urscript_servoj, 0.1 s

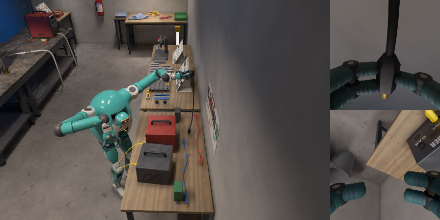R joints 105 90 -70 121 97 -90 -20, 423 -297 340, 34 -8 -94, 25 97 1, 43, tips 0 -31 129, 12 29 131, -12 29 131. L joints 74 103 -36 116 16 -64 -11, 518 480 658, 85 44 29, -45 89 -1, 18, tips 0 20 131, 12 -15 132, -12 -15 131. Torso joints 483. Base. Camera 1484 -905 1565, -54 59 -60, 74 67 -1
servoj([1.8299, 1.5710, -1.2275, 2.1144, 1.6997, -1.5702, -0.3463]) # right
rq_move(169) # right
set_thumb([0.000, -0.031, 0.129]) # right
set_index([0.012, 0.029, 0.131]) # right
set_middle([-0.012, 0.029, 0.131]) # right
servoj([1.2907, 1.7896, -0.6242, 2.0199, 0.2829, -1.1228, -0.1924]) # left
rq_move(219) # left
set_thumb([0.000, 0.020, 0.131]) # left
set_index([0.012, -0.015, 0.132]) # left
set_middle([-0.012, -0.015, 0.131]) # left
set_torso([0.483])
set_base([0.000, 0.000, 0.0000])

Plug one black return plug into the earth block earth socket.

rq_move(168) # right
set_thumb([0.000, -0.030, 0.129]) # right
set_index([0.012, 0.030, 0.131]) # right
set_middle([-0.012, 0.030, 0.131]) # right
servoj([1.3093, 1.7790, -0.6162, 2.0038, 0.3015, -1.1217, -0.2238]) # left
rq_move(250) # left
set_thumb([0.000, -0.002, 0.115]) # left
set_index([0.012, 0.003, 0.118]) # left
set_middle([-0.012, 0.002, 0.123]) # left
